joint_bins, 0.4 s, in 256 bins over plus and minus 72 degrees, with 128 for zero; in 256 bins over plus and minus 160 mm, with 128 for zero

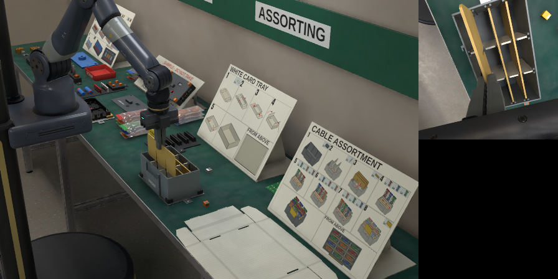R joints 66 46 82 0 52 -156, 263 -444 155, 0 0 -100, 100 1 0, 2. Torso joints 581. Base. Camera -443 -1992 1000, 45 78 -44, 87 -50 0

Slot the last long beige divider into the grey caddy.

128 136 129 128 119 128 0 128 128 128 128
